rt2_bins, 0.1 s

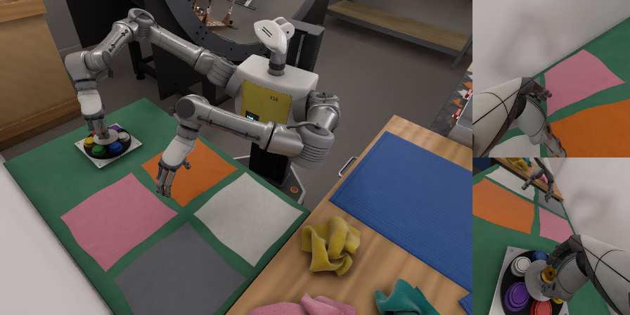R 582 -430 899, 0 -1 -100, 64 76 -1, 39, tips 14 23 134, 26 78 135, 7 79 135, -11 44 71. L 623 -72 905, 0 0 -100, -100 0 0, 104, tips 9 10 133, 25 -112 135, 7 -113 135, -11 -113 131. Base. Camera 1041 351 1593, -62 -32 -71, -50 86 6

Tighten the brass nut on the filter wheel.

0 128 128 128 128 127 159 158 128 128 128 128 128 128 128 128 128 128 128 128 128 128 128 128 128 128 0 128 128 128 128 128 128 128 128 128 128 128 128 128 128 128
